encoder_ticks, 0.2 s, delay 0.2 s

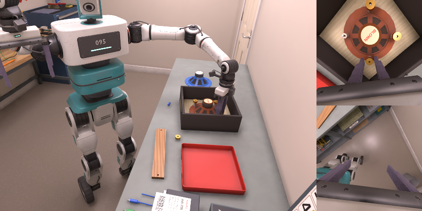R joints -1 120 36 116 -47 103 -139, 297 -325 360, 0 0 -100, 0 -100 0, 128. L joints 94 51 -110 63 -80 76 26, 551 437 54, 0 0 -100, -27 96 0, 35. Torso joints 402. Base. Camera 1123 -366 717, -68 49 -55, 57 82 2
2033,3408,2457,3370,1508,3219,471,128,3113,2626,797,2762,1139,2912,2346,35,402,0,0,2048

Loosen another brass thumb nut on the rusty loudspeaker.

2033,3408,2457,3369,1509,3220,471,128,3105,2627,812,2759,1130,2918,1714,35,401,0,0,2048
